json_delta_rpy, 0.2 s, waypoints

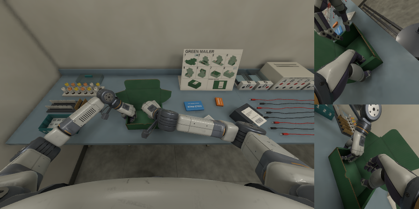R 469 48 113, 35 6 -94, 70 65 30, 32, tips 14 23 124, 21 70 125, 4 70 125, -12 71 122, -27 73 109. L 479 176 25, 0 13 -99, 1 99 13, 4, tips 14 -37 124, 20 -56 125, 4 -55 124, -13 -54 121, -27 -55 109. Base. Head 0 52. Camera 125 0 637, 62 0 -79, 0 -100 0

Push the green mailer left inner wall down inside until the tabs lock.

{"right": {"position": {"x": 13.1, "y": -32.0, "z": 1.7}, "rotation": {"roll": -4.2, "pitch": 3.0, "yaw": 13.9}, "thumb": {"thumb_x": 0.1, "thumb_y": -0.3, "thumb_z": 0.0}, "index": {"index_x": -0.1, "index_y": -0.4, "index_z": 0.0}, "ring": {"ring_x": 0.0, "ring_y": -0.1, "ring_z": 0.0}, "little": {"little_x": -0.1, "little_y": 0.2, "little_z": 0.0}}, "left": {"position": {"x": 27.1, "y": 0.1, "z": 0.0}, "rotation": {"roll": 0.5, "pitch": 0.0, "yaw": -2.5}, "grip": 0.00, "thumb": {"thumb_x": 2.4, "thumb_y": -26.5, "thumb_z": -11.9}, "index": {"index_x": -0.3, "index_y": 13.9, "index_z": -5.7}, "middle": {"middle_x": 0.6, "middle_y": 8.1, "middle_z": -3.8}, "ring": {"ring_x": 0.3, "ring_y": 2.2, "ring_z": -0.9}, "little": {"little_x": -0.1, "little_y": 0.0, "little_z": 0.0}}, "head": {"pan": -0.1, "tilt": 0.0}}
